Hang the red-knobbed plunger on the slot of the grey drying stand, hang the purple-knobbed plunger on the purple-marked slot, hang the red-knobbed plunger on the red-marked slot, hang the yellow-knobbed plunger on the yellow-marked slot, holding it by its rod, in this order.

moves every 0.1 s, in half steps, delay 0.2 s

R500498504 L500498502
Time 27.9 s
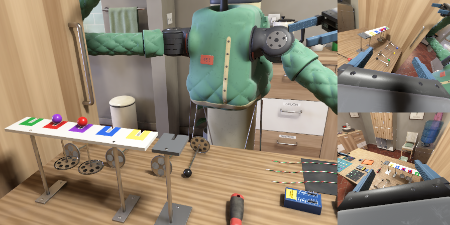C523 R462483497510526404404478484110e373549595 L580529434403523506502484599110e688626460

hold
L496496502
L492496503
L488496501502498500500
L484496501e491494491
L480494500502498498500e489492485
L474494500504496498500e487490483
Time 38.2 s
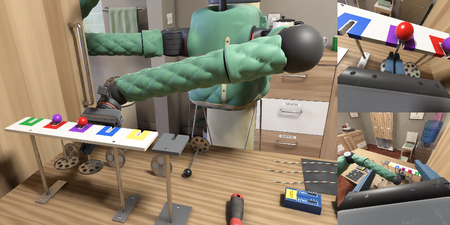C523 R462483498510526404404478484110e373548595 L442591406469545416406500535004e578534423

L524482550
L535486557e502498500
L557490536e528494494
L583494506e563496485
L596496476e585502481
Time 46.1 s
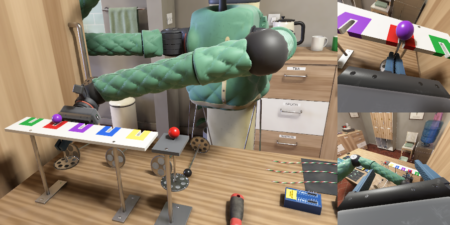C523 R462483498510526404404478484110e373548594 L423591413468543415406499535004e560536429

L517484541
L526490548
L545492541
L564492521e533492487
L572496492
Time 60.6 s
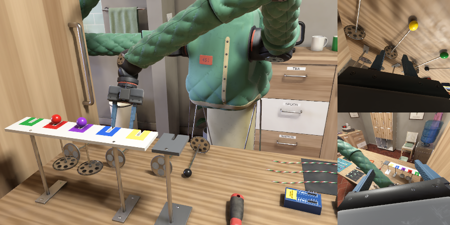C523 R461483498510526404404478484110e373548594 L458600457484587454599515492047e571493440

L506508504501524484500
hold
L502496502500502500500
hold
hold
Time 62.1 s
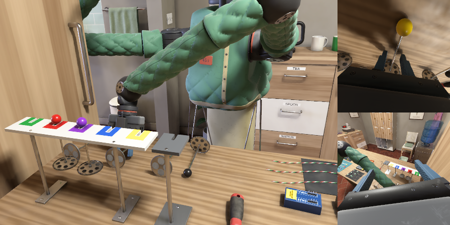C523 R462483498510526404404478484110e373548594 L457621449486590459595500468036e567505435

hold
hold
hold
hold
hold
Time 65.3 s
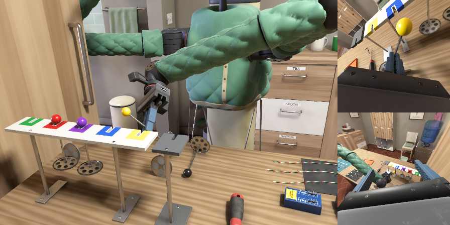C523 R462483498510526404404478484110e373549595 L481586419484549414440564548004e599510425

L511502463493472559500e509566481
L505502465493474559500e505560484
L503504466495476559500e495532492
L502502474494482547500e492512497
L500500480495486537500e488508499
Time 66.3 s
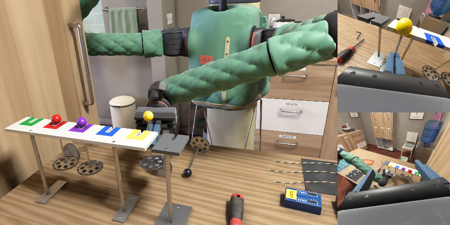C523 R462483498510526404404478484110e373549595 L483588404485529405401500515004e603525420

L497498484
L492500471
L489500465
L489498467
L489496467e486504501
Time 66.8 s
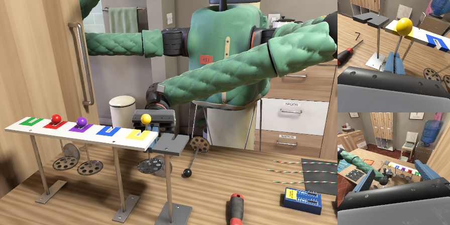C523 R462483498510526404404478484110e373549595 L482588400485529405401500515004e603526420

L490498469
L494502480
L499508492
L502504498
L502500500
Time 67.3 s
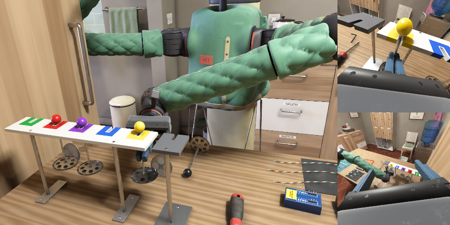C523 R461483498510526404404478484110e373549595 L479589392485529405401500515004e602527419

hold
hold
L504498500500500500532
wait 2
L502498502
hold
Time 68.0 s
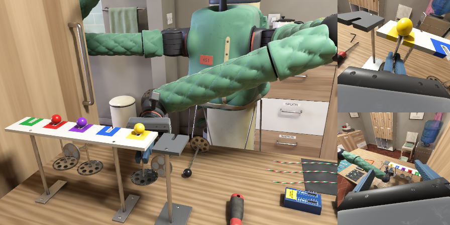C523 R462483498510526404404478484110e373549595 L479590392485529405401500515018e602527419

L502496502
L504496504
L510496519502500500500
L517494539504500500500
L525492558506500498500e496496502
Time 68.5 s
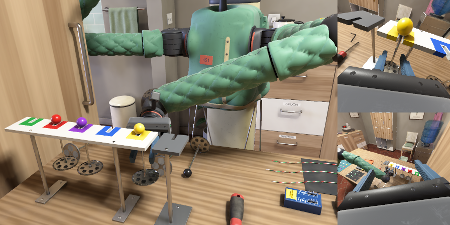C523 R462483498510526404404478484110e373549595 L479590393485529405401500515036e602528419

L530488574508498497512e496492502
L530476580512500497500e504492502
L532466580514500495527e506484504
L532458574513500493500e506478506
L525456566514500495509e504480506
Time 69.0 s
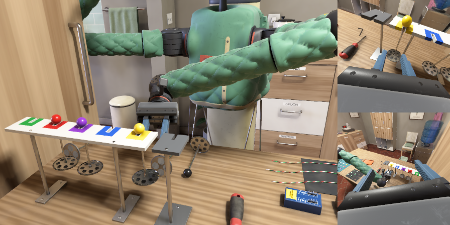C523 R461483498510526404404478484110e373549595 L486587411486537408401501516050e605525420

L520462551512498497500e502484504
L515474535510498497500
L510484519506500498500
hold
hold
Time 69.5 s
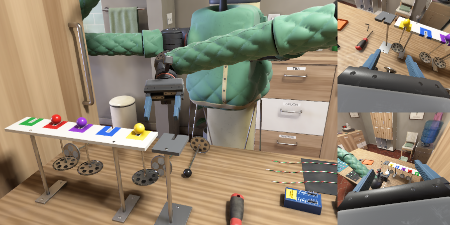C523 R462483498510526404404478484110e373549595 L491578425488547412401504516070e607518421

hold
hold
hold
hold
hold
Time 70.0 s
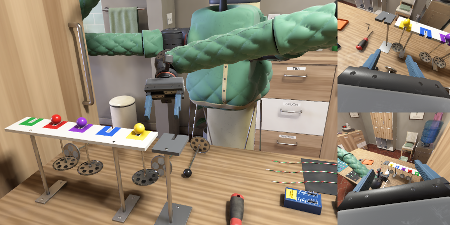C523 R462483498510526404404478484110e373549595 L491578425488547413401504516070e608518421

hold
hold
hold
hold
hold
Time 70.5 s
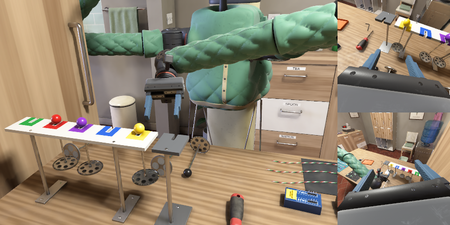C523 R462483498510526404404478484110e373549595 L491578425488547413401504516070e608518421

done
